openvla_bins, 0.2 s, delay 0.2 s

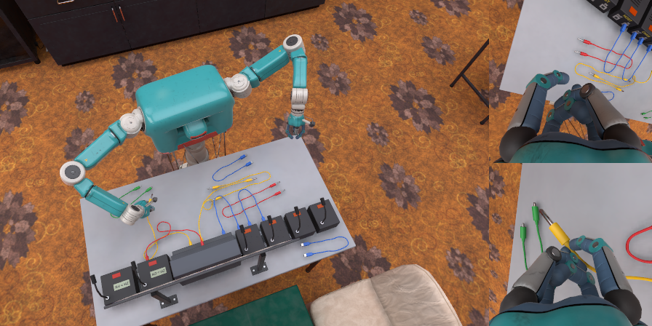R -477 216 1668, 7 -4 100, -16 99 5, 0, tips 0 18 96, 7 0 121, 0 -16 69, -8 0 121. L 240 -126 1614, -1 79 61, 1 61 -79, 0, tips 0 -18 96, 12 0 123, 0 16 68, -12 0 123. Base. Camera 1659, 1 -47 -88

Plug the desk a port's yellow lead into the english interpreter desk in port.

131 133 118 128 155 180 0 128 128 128 128 128 128 128 128 128 128 128 128 128 128 128 128 128 128 0 128 128 128 128 128 128 128 128 128 128 128 128 128 128 128
